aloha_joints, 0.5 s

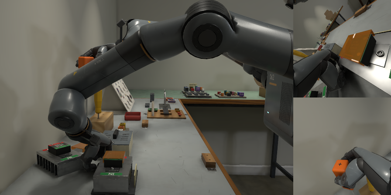R joints 110 69 -97 84 -103 37 -69, 739 -122 1128, 51 64 -58, 79 -62 1, 36, tips 16 16 124, 25 68 124, 6 69 124, -15 69 121. L joints 110 32 -139 57 -162 -65 -123, 635 96 854, 16 -15 -98, 42 91 -6, 0, tips 18 -36 107, 25 -55 108, 6 -44 72, -13 -40 64. Torso joints 556. Base. Camera 418 770 1160, 11 -98 -15, -99 -11 1
[1.922, 0.560, -2.427, 0.992, -2.832, -1.142, -2.145, 0.00, 0.018, -0.036, 0.107, 0.025, -0.055, 0.108, 0.006, -0.044, 0.072, -0.013, -0.040, 0.064, 1.923, 1.204, -1.698, 1.468, -1.803, 0.638, -1.197, 0.37, 0.016, 0.016, 0.124, 0.025, 0.068, 0.124, 0.006, 0.069, 0.124, -0.015, 0.069, 0.121, 0.556, 0.000, 0.000, 0.000]

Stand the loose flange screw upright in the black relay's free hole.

[1.929, 0.565, -2.429, 0.996, -2.833, -1.146, -2.143, 0.00, 0.018, -0.038, 0.106, 0.025, -0.054, 0.107, 0.006, -0.044, 0.071, -0.013, -0.040, 0.062, 1.924, 1.206, -1.697, 1.470, -1.802, 0.640, -1.198, 0.22, 0.021, 0.057, 0.111, 0.024, 0.048, 0.117, 0.006, 0.055, 0.119, -0.017, 0.064, 0.120, 0.556, 0.000, 0.000, 0.000]
